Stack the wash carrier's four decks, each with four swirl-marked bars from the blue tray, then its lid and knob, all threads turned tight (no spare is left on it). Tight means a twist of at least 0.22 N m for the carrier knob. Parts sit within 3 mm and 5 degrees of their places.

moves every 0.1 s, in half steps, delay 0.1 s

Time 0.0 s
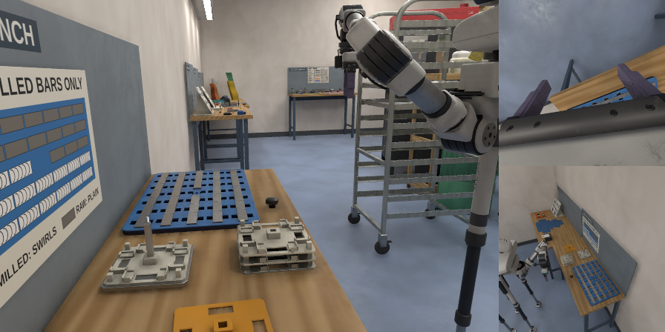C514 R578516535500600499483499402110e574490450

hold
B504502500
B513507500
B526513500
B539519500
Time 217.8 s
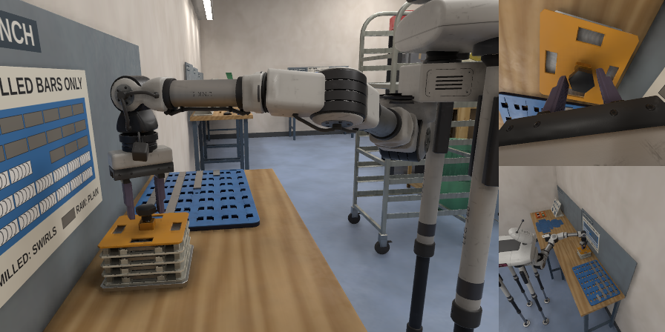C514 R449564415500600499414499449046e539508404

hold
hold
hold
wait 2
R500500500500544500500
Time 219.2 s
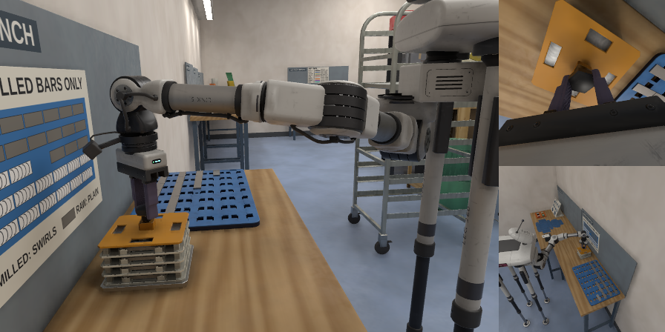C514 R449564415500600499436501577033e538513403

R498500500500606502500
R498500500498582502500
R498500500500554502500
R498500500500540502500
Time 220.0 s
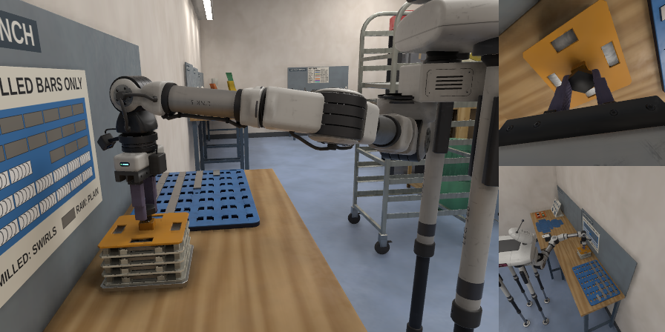C514 R449564415501600499525501597033e538515402

R498500500500594502500
R498500502500608502500
R498500502500610502500
R498500502500612502500
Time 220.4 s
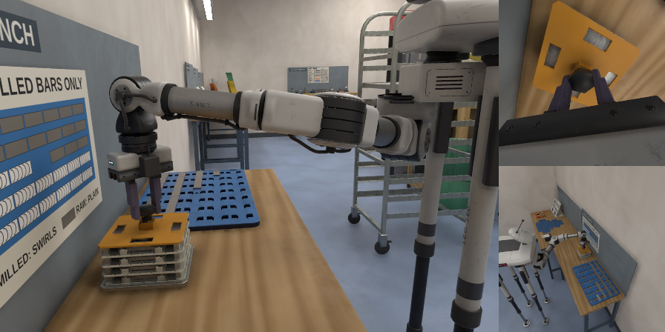C514 R449564415501600499580500561033e537517402

R498500502500606502500
R498500502500582502500
R498500502500556502500
R498500502500540502500
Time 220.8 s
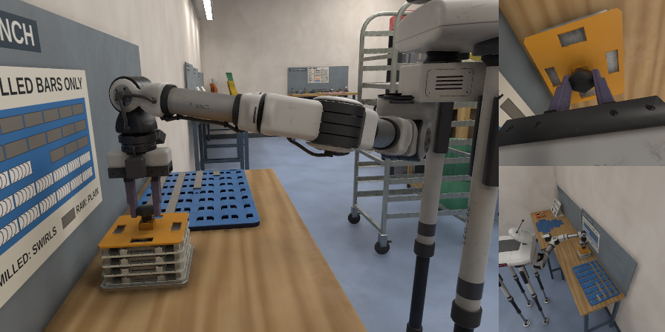C514 R449564415501600499600499498033e537518402

R500500502500536502500
R500500502500536502500
R500500502500542502500
R500500502500568502500
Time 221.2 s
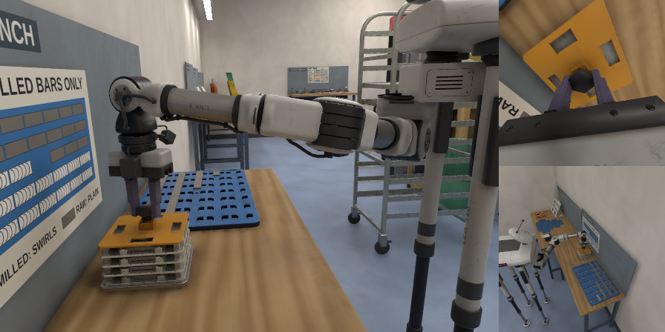C514 R449564415501600499596499472033e537519402

R500500502500594502500
R500500502500608502500
R500500502500612502500
R500500502500612502500
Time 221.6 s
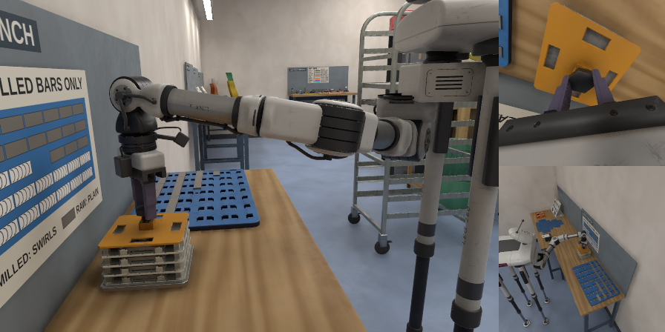C514 R449564415501600499557498418033e537520401

R500500502500604500500
R500500502502566500500
R500500500502526500500
hold
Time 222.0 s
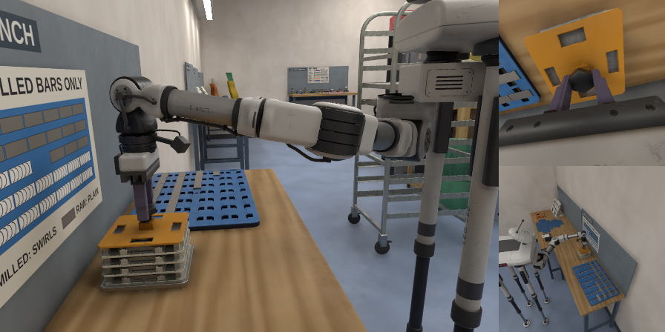C514 R449564415500600499502499400033e536521401

hold
R500500502502500500512
hold
hold
hold
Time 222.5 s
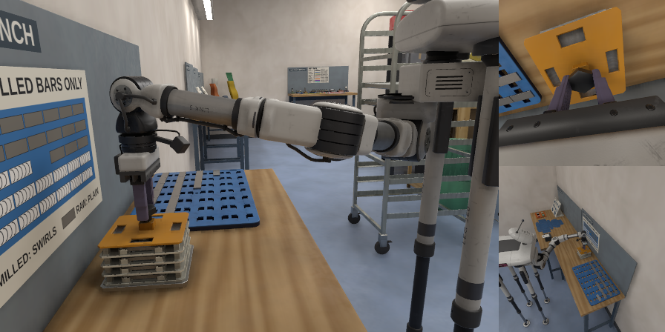C514 R449564415500600499501499400042e536521401

R500500498500492500500
R500500498500454500500
R500498500500414500500
R500500500500394500500
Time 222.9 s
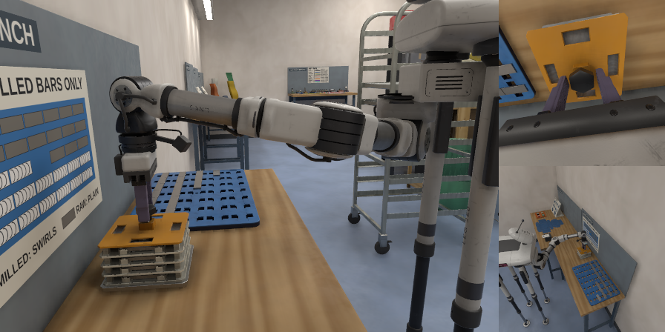C514 R449564415500600499522499403045e536521401

R500500500500390500500
R500500500500388500500
R500500500502388500500
R500500500502390500500
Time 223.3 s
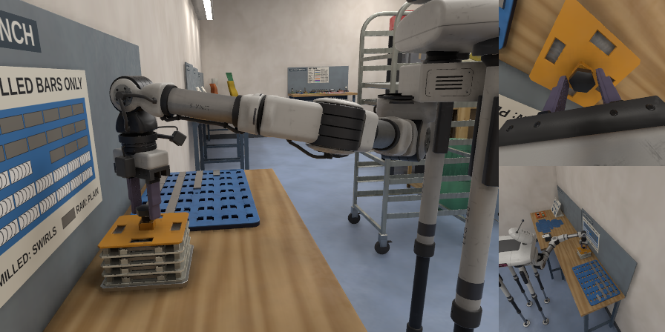C514 R449564415500600499585499448045e537519401

R500500498500390500500
R500500500500388500500
R500500500500388500500
R500500500500388500500
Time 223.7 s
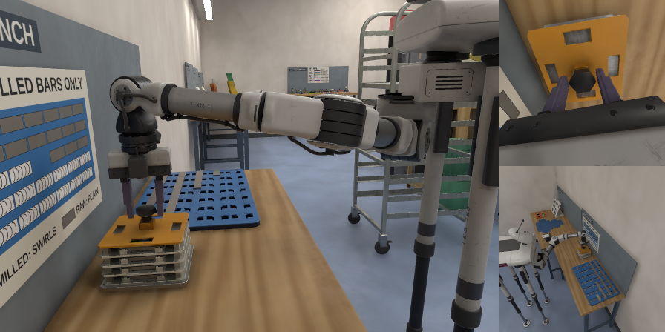C514 R449564415500600499597500525045e537518402

R500500500500390500500e500498500
R500500500502390500500
R500500500502388500500
R500500500500388500500
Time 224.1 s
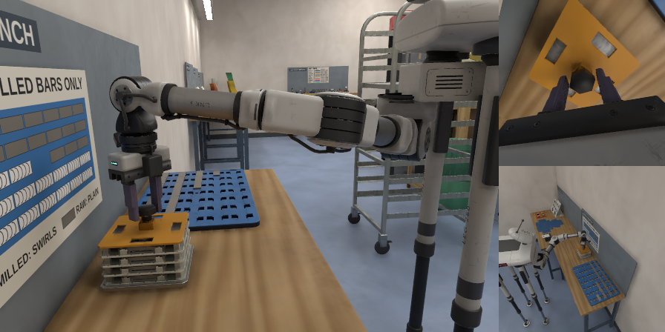C514 R449564415500600499549501587045e537517402

R500500500500388500500
R500500500500390500500
R502500500500390500500
R502500500500388500500
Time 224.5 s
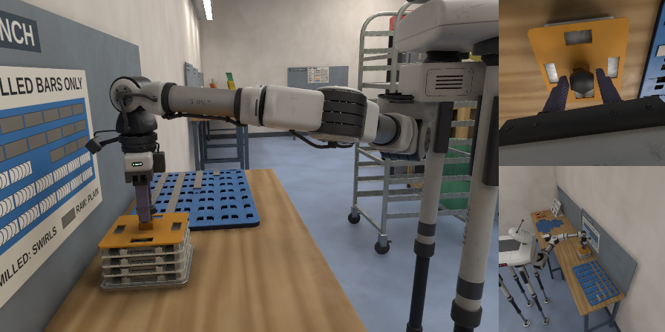C514 R449564415500600499471501596045e538515402

R500500500500388500500
R500500500500388500500
R500500500502390500500
R500500500500390500500
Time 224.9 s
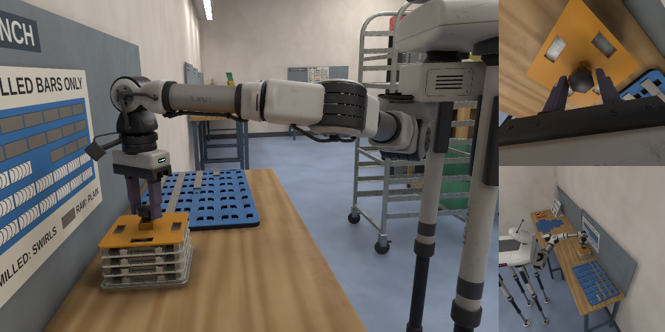C514 R449564415500600499411501545045e538512403

R500498500500388500500
R500500500500388500500
R500500500502396500500
R500500500500434500500
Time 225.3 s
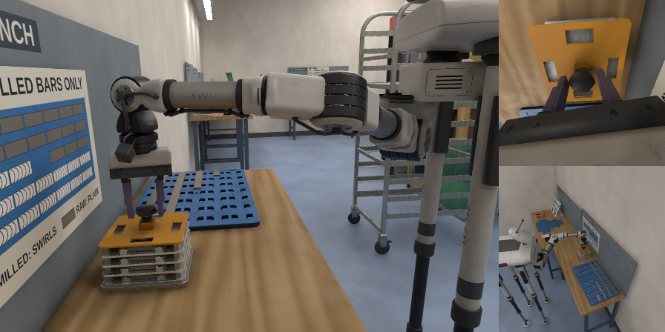C514 R449564415500600499406500467045e538509403

R500500502500474500500
hold
hold
R500500498500502500479
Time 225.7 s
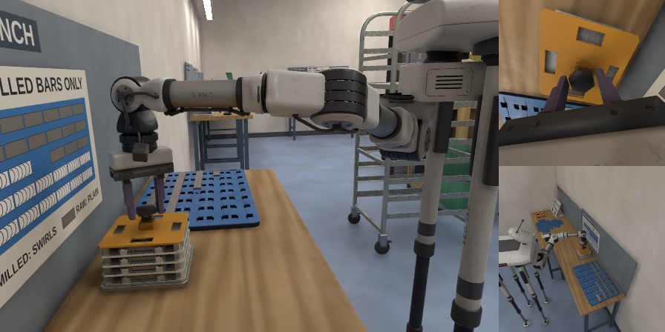C514 R449564415500600499414499449045e539508404

hold
R500500500
hold
hold
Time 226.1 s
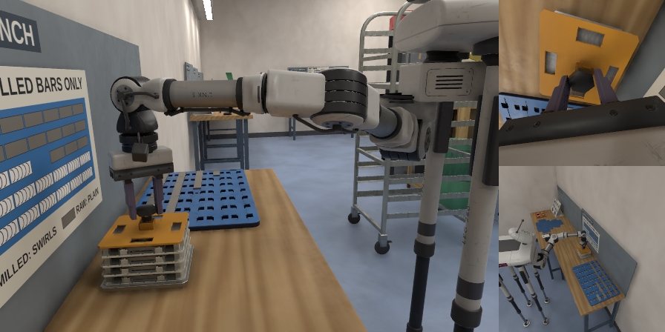C514 R449564415500600499414499449034e539508404

hold
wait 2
R500500500500544500500
R500500500500590500500
R500500500500610500500
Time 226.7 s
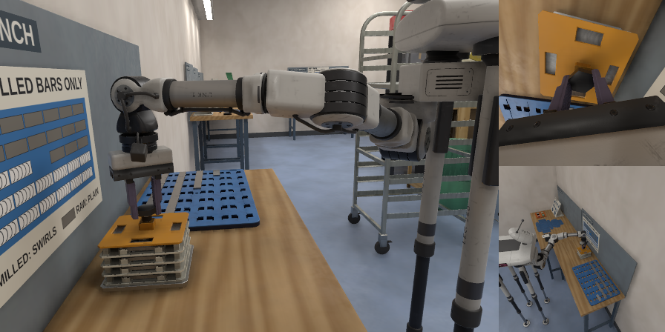C514 R449564415500600499409499459033e539508404

R500500500500610500500
R500500500500610500500
R500500500498612500500
R500500500498612500500
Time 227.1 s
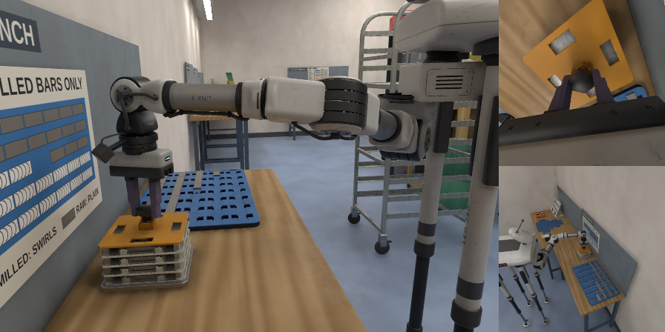C514 R449564415500600499407500537033e538511403

R500500500498612500500
R498500500498612502500
R498500500500610502500
R498500500500610502500
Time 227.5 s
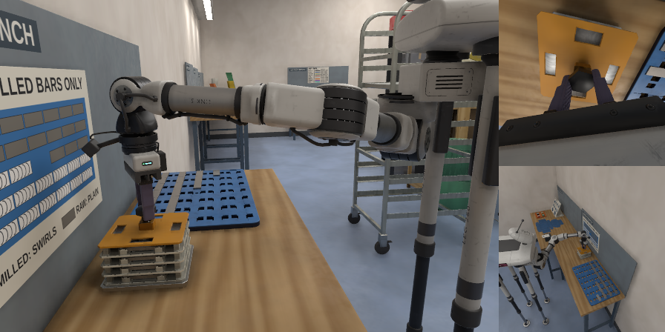C514 R449564415501600499462501593033e538514402

R498500500500612502500
R498500500500612502500
R498500500500612502500
R498500500500612502500
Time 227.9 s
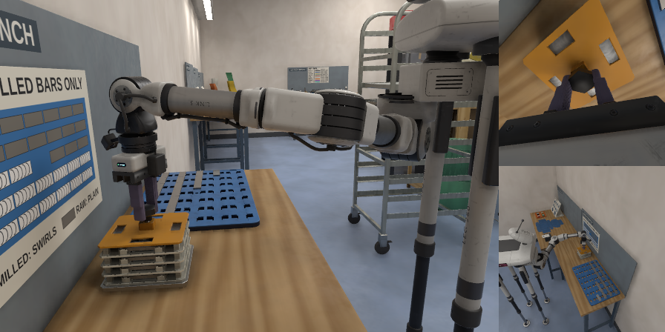C514 R449564415501600499541500591033e537516402

R498500500500612502500
R498500502500610502500
R498500502500610502500
R498500502500612502500
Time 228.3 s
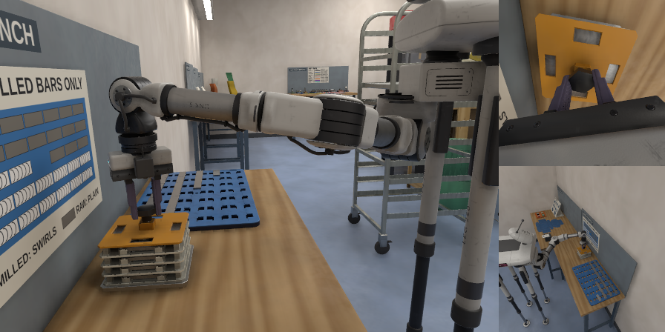C514 R449564415501600499594499534033e537518402

R498500502500612502500
R498500500502612502500
R500500500502612502500
R500500502502612502500
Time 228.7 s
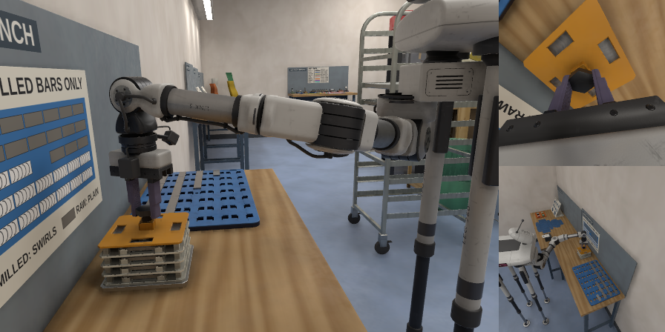C514 R449564415501600499590499456033e537519401

R500500502502612502500
R500500502502612500500
R500500500502604500500
R500500500502566500500
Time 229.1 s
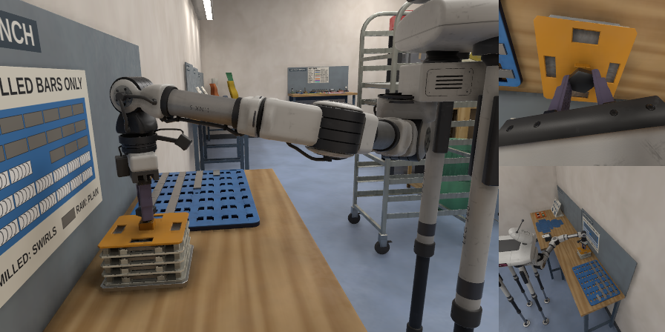C514 R449564415500600498530498405033e536520401

R500500500502526500500
hold
hold
R500500500502500500513
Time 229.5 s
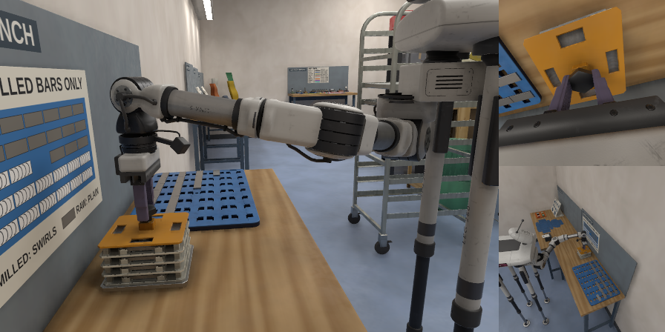C514 R449564415500600499500499400033e536521401

hold
hold
hold
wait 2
R500500500500492500500
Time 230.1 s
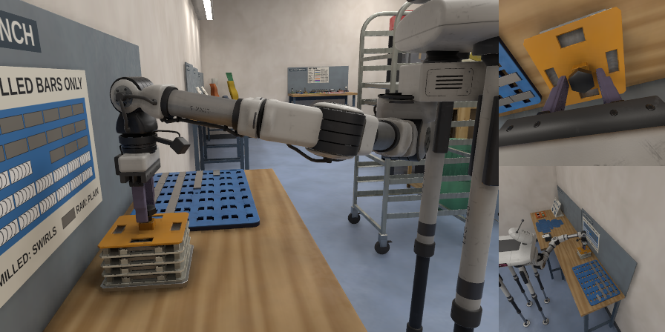C514 R449564415500600499501499400046e537521401

R500500500500454500500
R500498500500414500500
R500498500500394500500
R500500500500390500500
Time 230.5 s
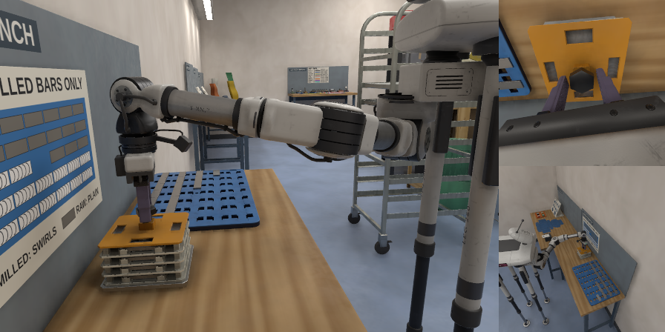C514 R449564415500600499531499405046e537520401

R500502500500388500500
R500500500502388500500
R500500500502388500500
R500500500500390500500
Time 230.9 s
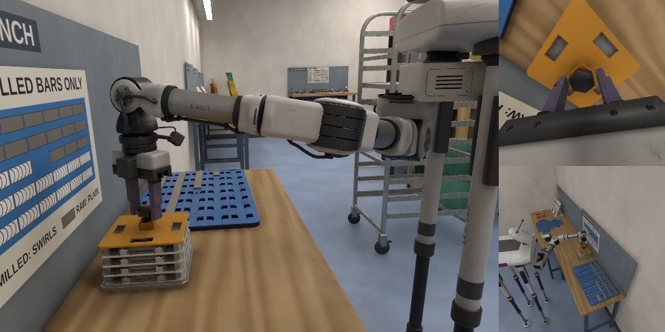C514 R449564415500600499590500457046e537519401

R500500500500390500500
R500500502500388500500e502498500
R500500500502388500500
R500500500502390500500
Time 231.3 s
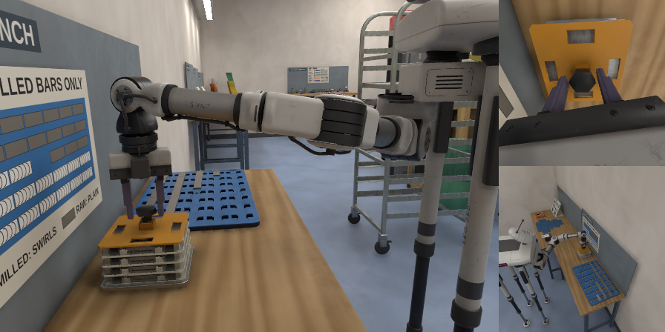C514 R449564415500600499594501535046e537518401

R500500498500390500500
R500500500500388500500
R500500500500388500500
R500500500502388500500
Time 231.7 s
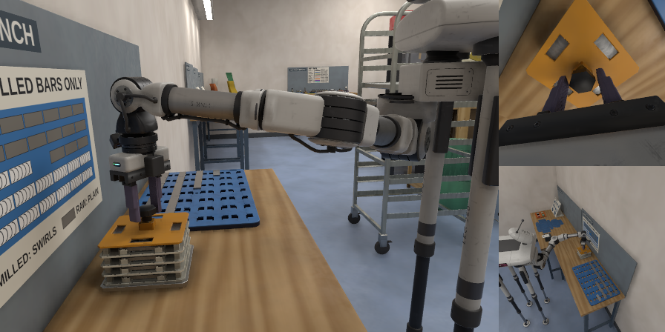C514 R449564415500600499540501592046e537516402

R500500500502388500500
R500500500500390500500
R500500500500390500500
R500500500500388500500
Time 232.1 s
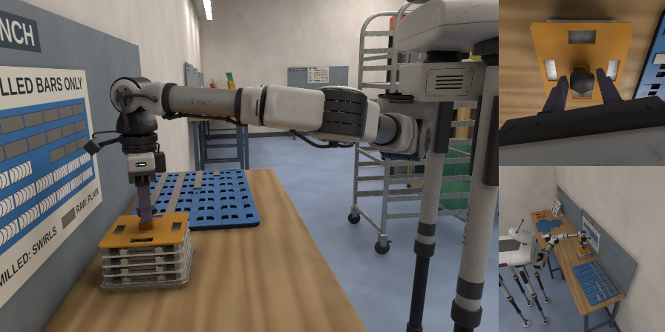C514 R449564415500600499461501592046e538514402

R500498500500388500500
R500500502500390500500
R500500500500390500500
R500500500502388500500
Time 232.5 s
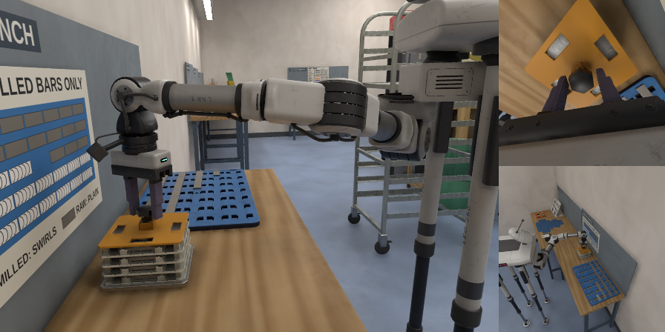C514 R449564415500600499407500536046e538511403

R500500500502388500500
R502500500500396500500e500494502
R500500500500434500500
R500500500500474500500
